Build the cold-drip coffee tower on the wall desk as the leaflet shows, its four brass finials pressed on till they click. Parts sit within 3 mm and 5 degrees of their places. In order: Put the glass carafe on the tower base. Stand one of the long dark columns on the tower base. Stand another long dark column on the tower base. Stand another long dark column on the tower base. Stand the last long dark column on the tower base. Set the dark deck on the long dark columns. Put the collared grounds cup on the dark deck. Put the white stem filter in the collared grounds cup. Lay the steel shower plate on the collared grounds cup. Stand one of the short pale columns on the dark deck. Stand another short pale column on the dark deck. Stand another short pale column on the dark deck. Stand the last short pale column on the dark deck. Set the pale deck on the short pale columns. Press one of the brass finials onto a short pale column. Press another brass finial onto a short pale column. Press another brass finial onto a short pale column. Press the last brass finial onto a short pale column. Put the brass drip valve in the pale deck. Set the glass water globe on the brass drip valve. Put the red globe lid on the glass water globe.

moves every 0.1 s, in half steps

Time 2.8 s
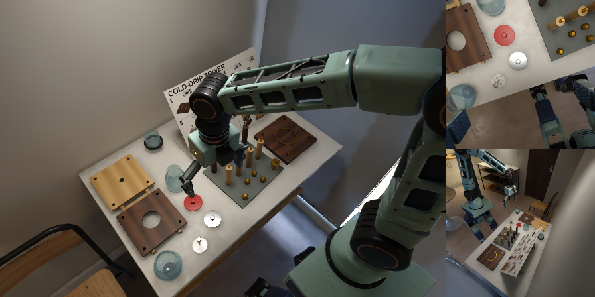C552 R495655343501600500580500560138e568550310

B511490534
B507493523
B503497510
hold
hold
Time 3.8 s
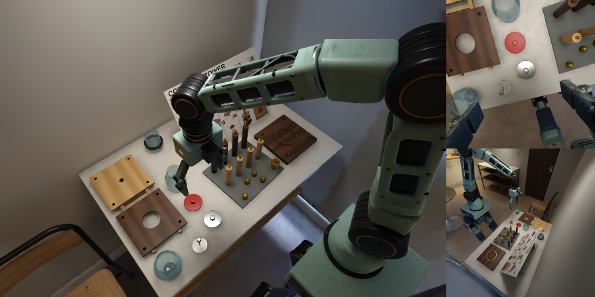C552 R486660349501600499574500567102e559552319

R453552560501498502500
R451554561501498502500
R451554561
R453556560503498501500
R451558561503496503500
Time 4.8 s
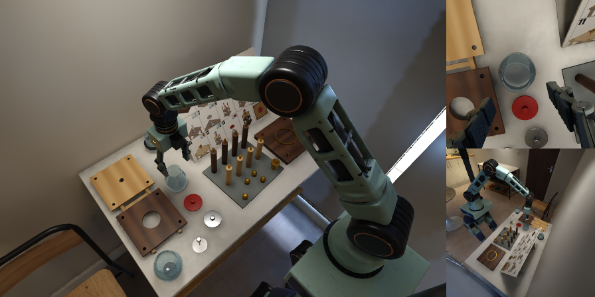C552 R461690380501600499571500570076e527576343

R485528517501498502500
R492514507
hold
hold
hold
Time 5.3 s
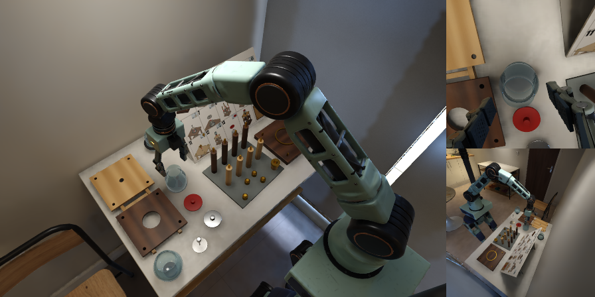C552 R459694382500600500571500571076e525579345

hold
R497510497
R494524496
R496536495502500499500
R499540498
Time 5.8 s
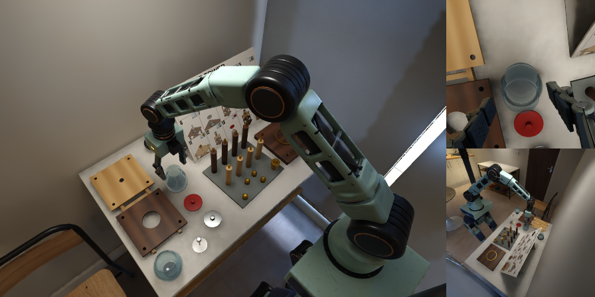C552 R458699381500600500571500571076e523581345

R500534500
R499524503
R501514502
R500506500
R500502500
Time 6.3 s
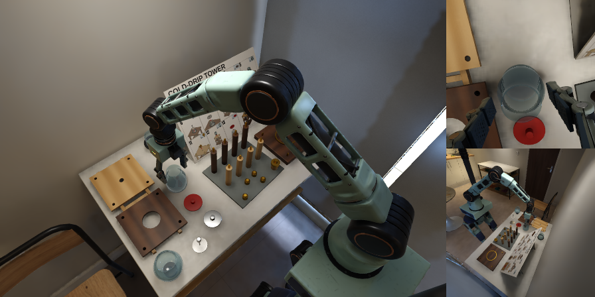C552 R458704381500600500571499571076e521584346

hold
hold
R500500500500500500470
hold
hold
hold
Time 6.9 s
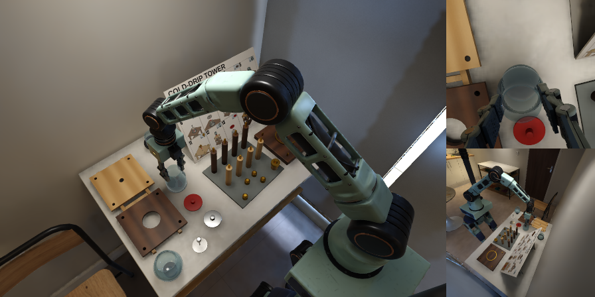C552 R458704381500600500571499571050e521584346

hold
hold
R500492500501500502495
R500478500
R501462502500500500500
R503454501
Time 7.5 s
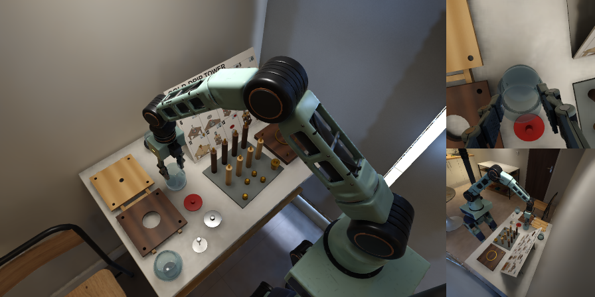C552 R458700381500600501571500571050e523581345

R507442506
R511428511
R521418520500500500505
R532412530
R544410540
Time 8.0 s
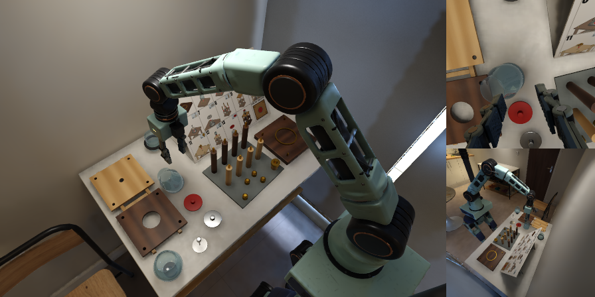C552 R463680386499600501571500571046e531573343

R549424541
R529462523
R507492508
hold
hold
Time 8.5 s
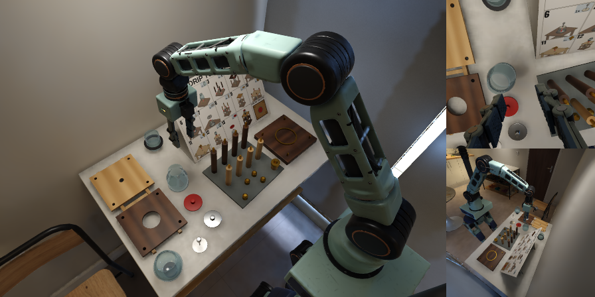C552 R469670391500600501571500571046e537569343

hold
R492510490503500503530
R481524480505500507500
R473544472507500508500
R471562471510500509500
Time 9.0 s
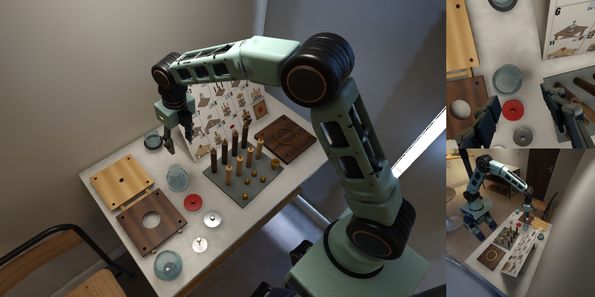C552 R466675388496600504571500571067e536569341

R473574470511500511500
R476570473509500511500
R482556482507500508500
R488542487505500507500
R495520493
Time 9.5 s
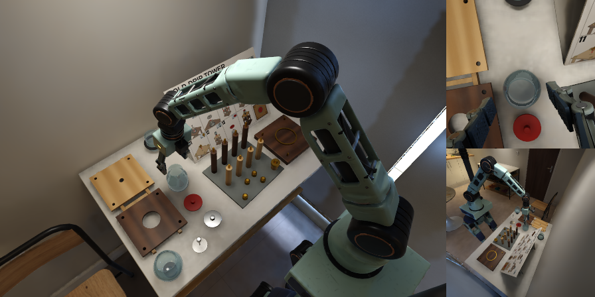C552 R460692382488599512571500571076e530571339

R500504500
hold
R500500500
R500502500
R500512500502500499500
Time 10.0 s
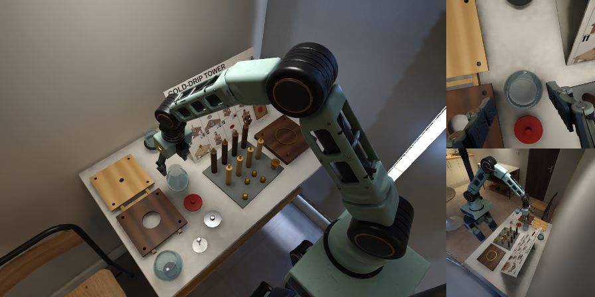C552 R460693382488598512571500571076e530571339

R501524502
R499536503
R500540504
R499534503
R500526500
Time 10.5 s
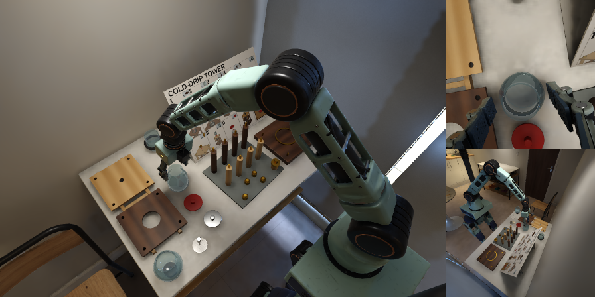C552 R460702382488598513571500571076e526575341

R500514500
R500508500
hold
hold
hold
R500500500500500500467
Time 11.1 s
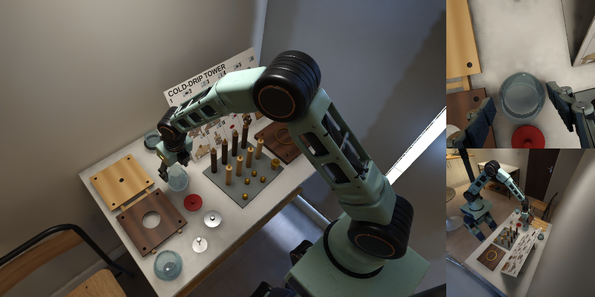C552 R460704382488598513571500571076e526576341

hold
hold
hold
hold
hold
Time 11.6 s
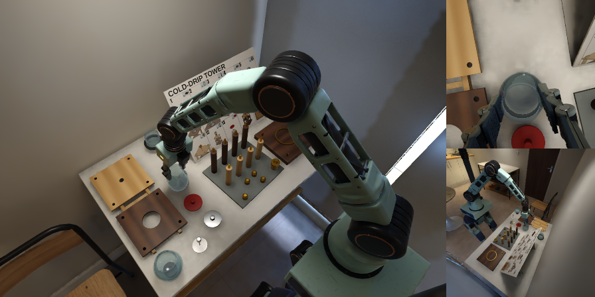C552 R460704382488598513571500571050e526576341

R500492500
R500478500
R500464500500500500490
R503454501
R507442506
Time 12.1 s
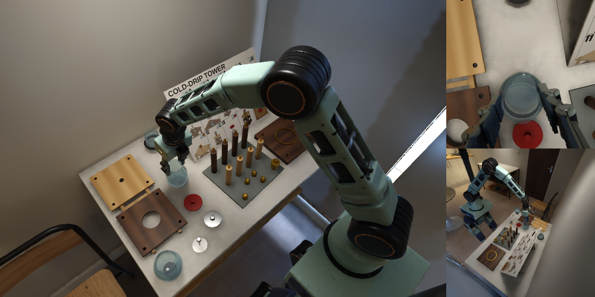C552 R460695382488598513571500571050e528573339

R511430511
R521416520
R532410530
R544410538
R553416545
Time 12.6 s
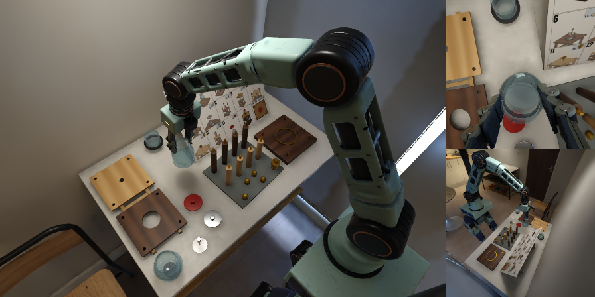C552 R469672390488598512571500571050e541564337

R562426550
R568436555
R577444557
R584454557
R587466555
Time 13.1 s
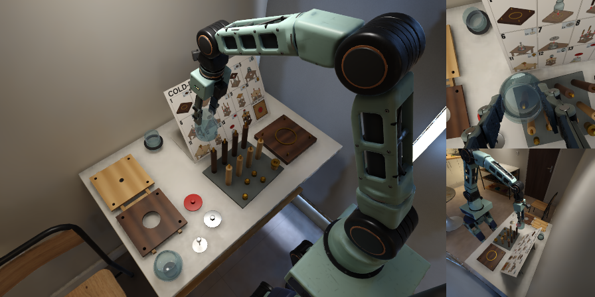C552 R489656405487598512571500571050e554558337

R589476554
R594484555
R600492554
R602502549
R601510545
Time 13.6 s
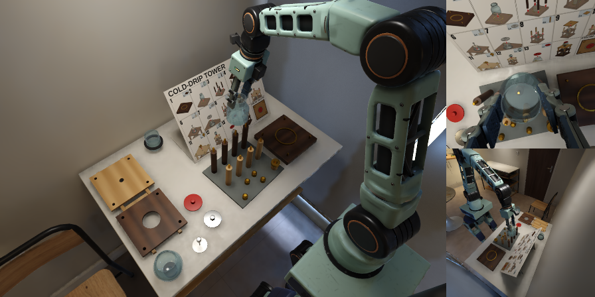C552 R515654419487598512571501571050e563556338

R599518542
R600526539
R599534535
R597540532
R593548527
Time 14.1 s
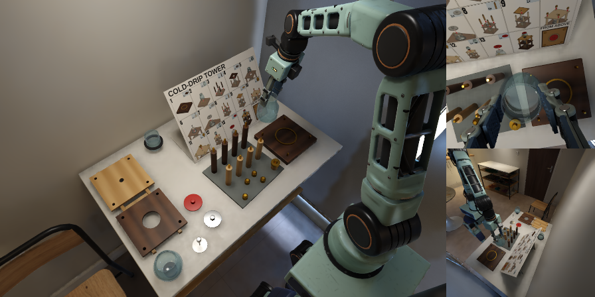C552 R542663429487598512571501571050e570556343

R590556524
R586566521
R580574515
R568578509501502497500
R551574507
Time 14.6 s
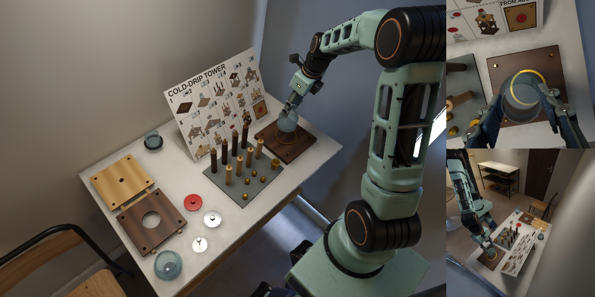C552 R564683434488598512571500570050e576561353

R532566504
R516550502
R506530500
hold
R499502498
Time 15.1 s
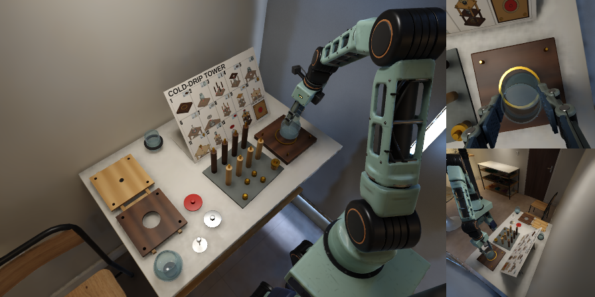C552 R567692434488598513571500570050e577565359

hold
hold
R498500501
R494504500
R492508501
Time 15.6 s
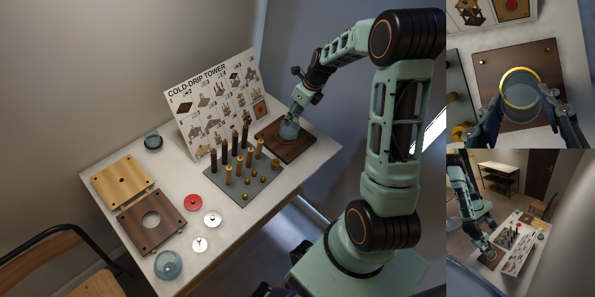C552 R566693434488598513571500570050e577565360

R494508500
R494508500500498500500
R496508500
R498508501
R500510500
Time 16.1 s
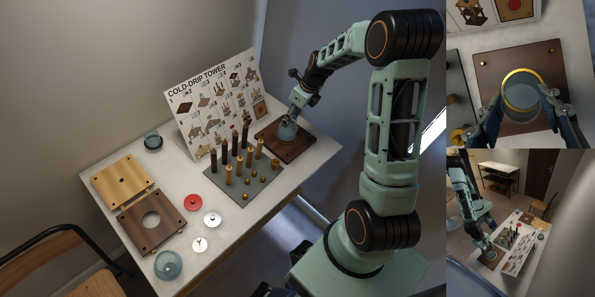C552 R565696434488598513571500571050e576566361

R500510500
R500510500
R502508499
R502504499
R500504500
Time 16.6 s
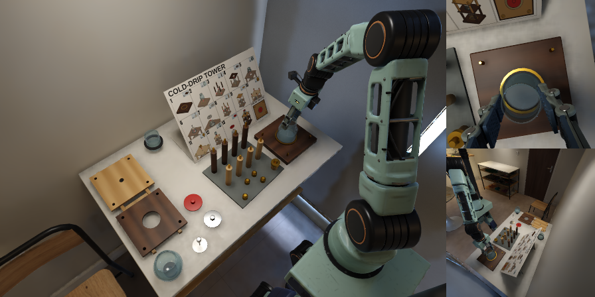C552 R565698434488598512571500571050e576567362

hold
R498504501
R498506501
R500500500
hold
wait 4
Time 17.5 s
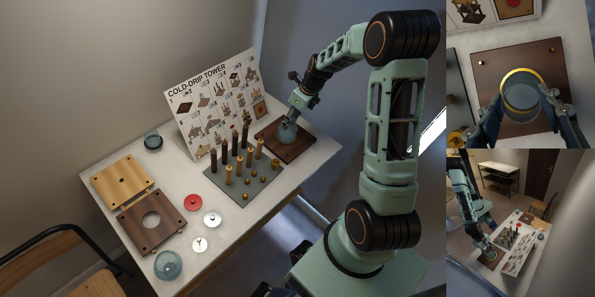C552 R565698434488598512571500571050e576568363

R498500501500500500516
hold
hold
hold
R502498499
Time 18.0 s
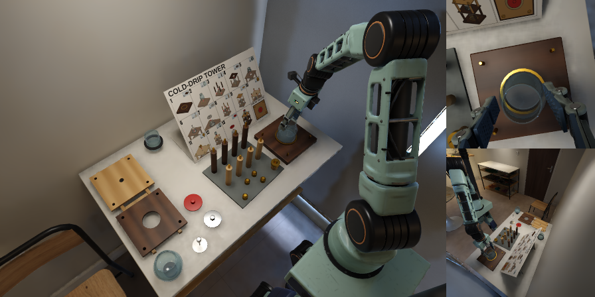C552 R565698434488598512571500571066e576568363

R500490500
R500478500
R500466500
R499462498500502500500
R492466497500506500500
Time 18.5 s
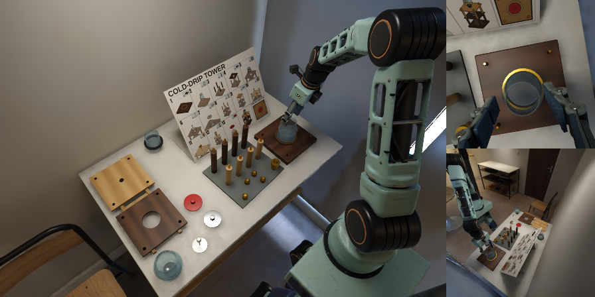C552 R565690434488598513572499570066e576565359

R483474494498512501500
R469480493498518501500
R459480491500524500474
R446478485500528500500
R442476485500530500500
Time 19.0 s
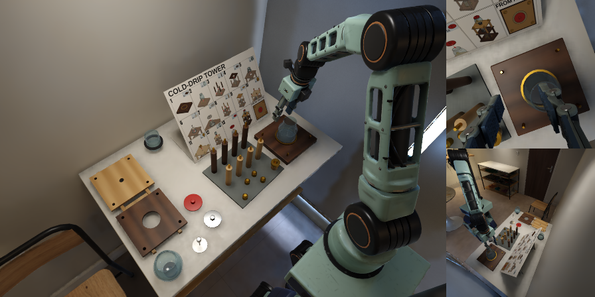C552 R554684431491598515585500553046e570562353

R437478483500532500500
R437480483500534500500
R437480483501534502500
R437482484501532502500
R437484484498532501500
